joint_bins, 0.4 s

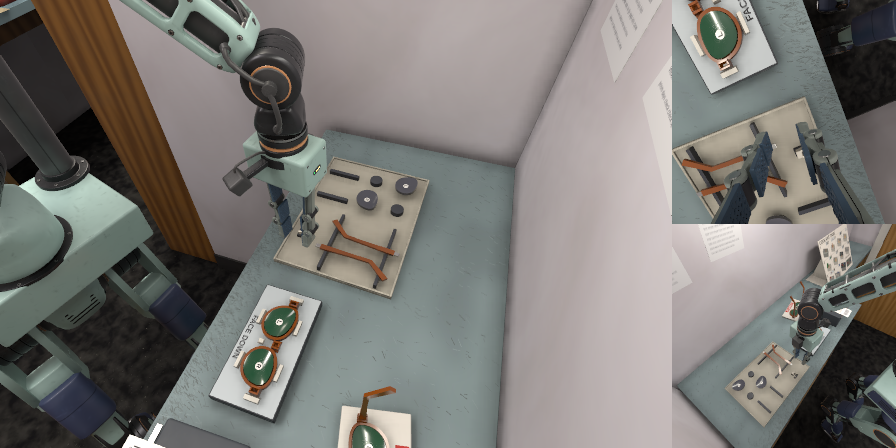R joints -59 19 -20 114 9 48 117, 348 287 963, 0 0 -100, -99 -13 0, 32. Torso joints 347. Camera 638 -6 1460, -37 52 -77, 82 58 -1

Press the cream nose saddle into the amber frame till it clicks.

119 141 139 121 128 123 127 60 128
